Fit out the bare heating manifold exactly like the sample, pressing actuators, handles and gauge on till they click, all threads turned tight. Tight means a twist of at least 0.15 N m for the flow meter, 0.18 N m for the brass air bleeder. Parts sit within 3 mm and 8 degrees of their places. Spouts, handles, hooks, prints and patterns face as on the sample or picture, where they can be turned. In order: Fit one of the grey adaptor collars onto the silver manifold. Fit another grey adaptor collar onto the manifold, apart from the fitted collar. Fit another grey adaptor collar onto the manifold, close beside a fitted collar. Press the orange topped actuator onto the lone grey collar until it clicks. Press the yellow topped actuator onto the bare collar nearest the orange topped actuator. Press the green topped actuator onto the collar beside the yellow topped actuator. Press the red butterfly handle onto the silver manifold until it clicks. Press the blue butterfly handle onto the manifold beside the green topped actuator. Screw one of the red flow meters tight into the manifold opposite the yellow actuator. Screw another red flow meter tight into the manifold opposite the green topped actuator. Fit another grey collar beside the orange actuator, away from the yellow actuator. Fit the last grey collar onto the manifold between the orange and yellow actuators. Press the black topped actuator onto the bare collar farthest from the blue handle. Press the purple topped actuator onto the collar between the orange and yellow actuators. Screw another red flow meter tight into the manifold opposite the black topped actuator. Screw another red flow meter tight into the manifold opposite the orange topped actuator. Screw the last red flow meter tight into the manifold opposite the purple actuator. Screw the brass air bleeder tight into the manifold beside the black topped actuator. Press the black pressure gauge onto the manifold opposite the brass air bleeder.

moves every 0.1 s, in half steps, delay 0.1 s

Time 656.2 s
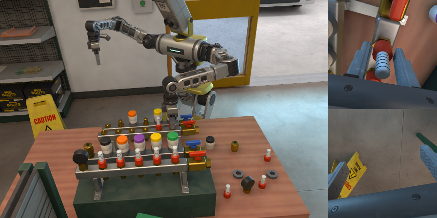C533 R389669655500600500525500403110e414631720 L501697515500600500512500401036e568636541

L500500500500500500464
hold
hold
hold
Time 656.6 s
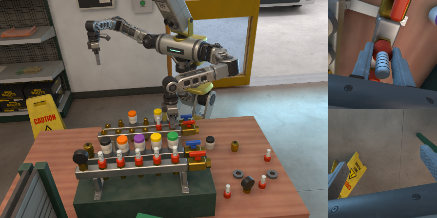C533 R389669655500600500525500403110e414631720 L501697515500600500512500401027e568636541

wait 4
L500504500
hold
hold
L500504500500544500500
L500504500500590500500
L500504500500606500500
L500504500500608500500
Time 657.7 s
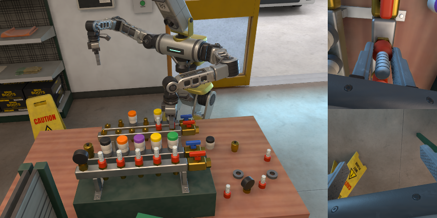C533 R389669655500600500525500403110e414631720 L501697515500600500471500404027e568638541

L500504500500608500500e500500500
L500504500500608500500
L500502500500608500500
L500502500500608500500
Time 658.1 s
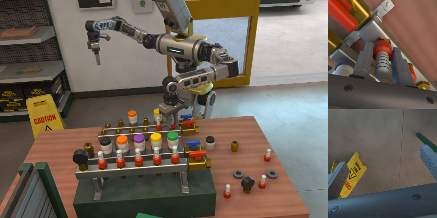C533 R389669655500600500525500403110e414631720 L501697515500600500411500453027e568638541

L500502500500606500500
L500502500500606500500
L500502500500606500500
L500502500500606500500
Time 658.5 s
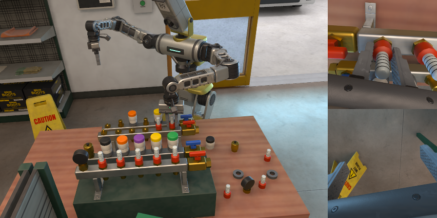C533 R389669655500600500525500403110e414631720 L501698515500600500405500530027e568640540

L500502500500608500500e498496500
L500500500500608500500
L500500500500606500500
L500500500500606500500
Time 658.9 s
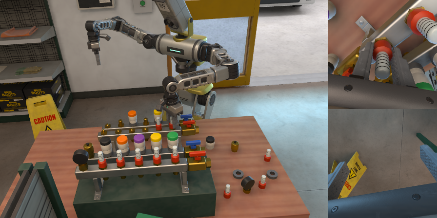C533 R389669655500600500525500403110e414631720 L501698515500600500455500589027e568640540

L500500500500606500500
L500500500500606500500
L500500500500606500500
L500500500500608500500
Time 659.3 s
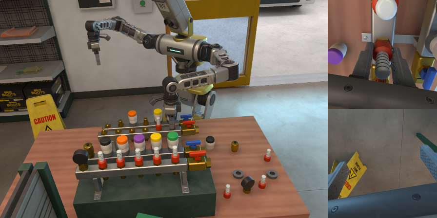C533 R389669655500600500525500403110e414631720 L501698515500600500531500595027e568642540

L500498500500608500500
L500498500500606500500e500500500
L500498500500606500500
L500498500500606500500
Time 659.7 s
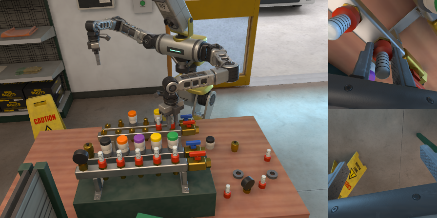C533 R389669655500600500525500403110e414631720 L501698515500600500590500544027e569642540

L500498500500606500500
L500498500500608500500
L500498500500608500500e498494500
L500496500500606500500
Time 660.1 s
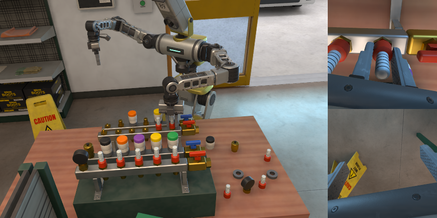C533 R389669655500600500525500403110e414631720 L501698515500600500594500467027e569643540

L500496500500606500500
L500496500500600500500
L500496500500562500500
L500496500500522500500
